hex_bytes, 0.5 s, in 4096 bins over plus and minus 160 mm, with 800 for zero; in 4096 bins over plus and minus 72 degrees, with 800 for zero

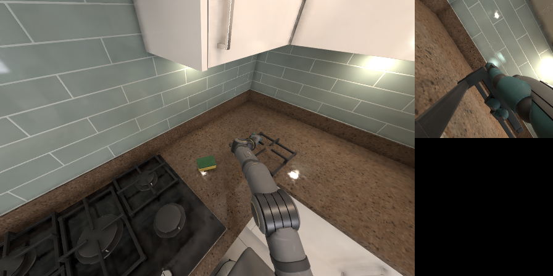R 279 558 537, 45 87 22, 59 -47 66, 0, tips 51 85 62, 19 42 66, 4 40 66. Base. Head 46 43. Camera 618, 0 68 73, 100 0 0

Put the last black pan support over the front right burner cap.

7FC8047F1800800800FFF8008008008008008008007F47F9800800800800800
